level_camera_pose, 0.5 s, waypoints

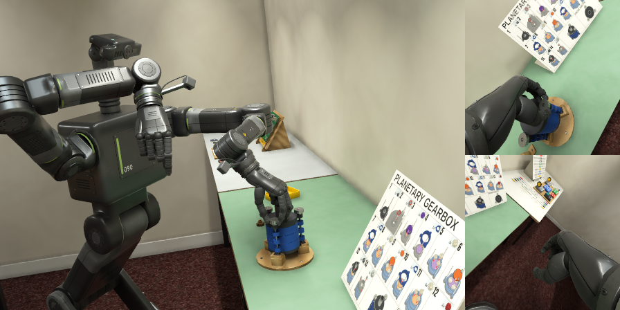R -182 276 1062, 0 100 0, 21 0 -98, 21, tips 15 22 124, 15 72 126, 6 44 74, -10 40 66, -22 40 59. L 49 491 1209, 0 100 0, -93 0 37, 17, tips 16 -30 124, 23 -62 125, 6 -63 125, -10 -40 63, -21 -39 57. Base. Camera 628, -3 24 97, 99 12 0
R454569515500600500521500402021t500500500i500500500m500500500r500500500l500500500 L512623552500600500407500537017t500500500i500500500m500500500r500500500l500500500 B500500500

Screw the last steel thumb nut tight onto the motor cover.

Ri500499500l500499499 L512623552500600500411499545002t501471488i498514495m499513494r500500495l500499497
